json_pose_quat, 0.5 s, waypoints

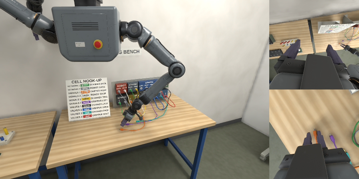R 43 -153 65, 5 53 -85, 100 -9 0, 23. L 243 438 685, 10 -1 -99, 2 -100 2, 94. Base. Camera -850 -263 714, 93 2 -38, 2 -100 0
{"right": {"position": [0.043, -0.153, 0.065], "rotation": [0.186, -0.708, -0.650, -0.204], "gripper": 0.023}, "left": {"position": [0.243, 0.438, 0.685], "rotation": [0.008, 0.999, 0.009, 0.051], "gripper": 0.094}, "base": [0.000, 0.000, 0.000]}

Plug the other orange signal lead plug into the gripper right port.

{"right": {"position": [0.044, -0.154, 0.018], "rotation": [0.185, -0.711, -0.647, -0.202]}}
